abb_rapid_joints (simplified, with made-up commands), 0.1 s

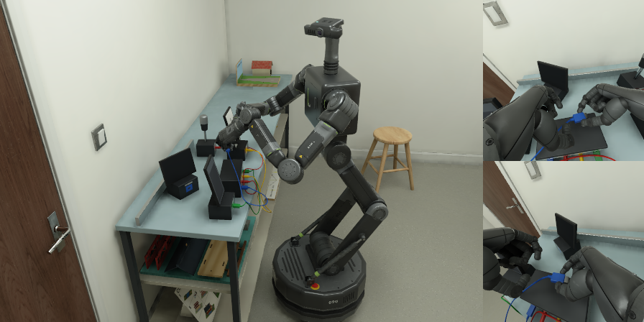R joints 32 40 -44 115 42 -52 81, 466 -53 180, 2 77 -63, 99 -12 -12, 7, tips 14 32 124, 15 62 125, 7 45 63, -10 43 55, -22 42 51. L joints 44 17 -44 112 30 -90 65, 466 -8 218, -4 -42 -91, -100 0 5, 20, tips 17 -23 106, 17 -70 108, 6 -44 75, -10 -40 66, -21 -39 59. Torso joints 365. Base. Camera 592 1742 1078, -9 -88 -47, -99 13 -5
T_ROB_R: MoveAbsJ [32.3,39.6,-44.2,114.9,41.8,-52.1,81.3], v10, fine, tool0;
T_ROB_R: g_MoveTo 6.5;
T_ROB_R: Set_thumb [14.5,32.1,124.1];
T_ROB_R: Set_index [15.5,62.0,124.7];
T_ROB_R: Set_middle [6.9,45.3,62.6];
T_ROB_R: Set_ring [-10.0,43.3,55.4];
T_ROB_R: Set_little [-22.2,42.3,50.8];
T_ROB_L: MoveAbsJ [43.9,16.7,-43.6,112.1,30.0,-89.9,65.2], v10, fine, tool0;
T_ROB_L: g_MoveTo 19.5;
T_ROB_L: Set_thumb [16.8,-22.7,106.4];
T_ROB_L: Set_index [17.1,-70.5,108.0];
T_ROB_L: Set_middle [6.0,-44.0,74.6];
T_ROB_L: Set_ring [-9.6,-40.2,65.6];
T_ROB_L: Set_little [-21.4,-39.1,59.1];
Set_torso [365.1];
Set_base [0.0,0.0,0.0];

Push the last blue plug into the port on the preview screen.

T_ROB_R: MoveAbsJ [29.9,41.1,-43.0,116.3,40.1,-50.1,82.0], v100, fine, tool0;
T_ROB_R: g_MoveTo 0.0;
T_ROB_R: Set_thumb [15.3,44.5,119.9];
T_ROB_R: Set_index [17.4,50.7,121.6];
T_ROB_R: Set_middle [6.8,45.3,62.8];
T_ROB_R: Set_ring [-10.1,43.6,55.3];
T_ROB_R: Set_little [-21.6,42.4,50.4];
T_ROB_L: MoveAbsJ [45.0,15.5,-45.0,109.2,31.5,-87.7,61.2], v150, fine, tool0;
T_ROB_L: g_MoveTo 19.4;
T_ROB_L: Set_thumb [17.0,-22.8,106.4];
T_ROB_L: Set_middle [5.6,-43.5,74.9];
T_ROB_L: Set_ring [-9.7,-40.2,65.0];
T_ROB_L: Set_little [-21.2,-39.1,59.1];
